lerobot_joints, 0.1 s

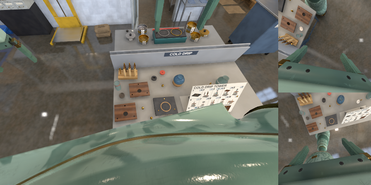R joints 116 48 -87 117 -109 126 38, 338 -192 1492, 0 0 -100, -18 -98 0, 110. L joints 98 58 -97 88 -121 110 4, 473 378 1347, -1 0 -100, -18 98 0, 110. Torso joints 648. Base. Camera 73 -13 1667, 45 -11 -89, -24 -97 0
{"right_j1.pos": 115.8, "right_j2.pos": 47.9, "right_j3.pos": -87.0, "right_j4.pos": 117.4, "right_j5.pos": -108.9, "right_j6.pos": 126.2, "right_j7.pos": 38.2, "right_grip.pos": 100, "left_j1.pos": 98.3, "left_j2.pos": 58.1, "left_j3.pos": -97.1, "left_j4.pos": 87.5, "left_j5.pos": -121.0, "left_j6.pos": 110.0, "left_j7.pos": 3.8, "left_grip.pos": 100, "t1.pos": 648.4, "forward.pos": 0.0, "left.pos": 0.0, "turn_left.pos": 0.0}

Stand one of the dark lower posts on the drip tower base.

{"right_j1.pos": 115.8, "right_j2.pos": 49.2, "right_j3.pos": -87.5, "right_j4.pos": 117.3, "right_j5.pos": -109.2, "right_j6.pos": 126.1, "right_j7.pos": 36.8, "right_grip.pos": 100, "left_j1.pos": 98.5, "left_j2.pos": 57.2, "left_j3.pos": -97.1, "left_j4.pos": 87.6, "left_j5.pos": -121.2, "left_j6.pos": 110.4, "left_j7.pos": 4.5, "left_grip.pos": 100, "t1.pos": 648.4, "forward.pos": 5.7, "left.pos": -16.4, "turn_left.pos": -3.0}
